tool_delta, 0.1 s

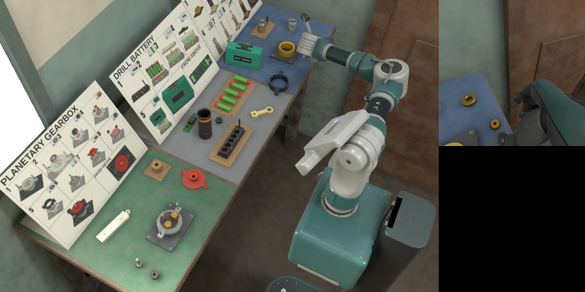R 353 1198 1329, -16 82 55, 96 1 27, 31, tips 15 15 125, 15 78 125, 7 43 74, -10 40 66, -21 39 60. Base. Camera 1265, -1 81 59, 100 2 0

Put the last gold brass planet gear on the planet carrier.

R498503524499500500500t500500500m500500500r500500500l500500500 B500500500
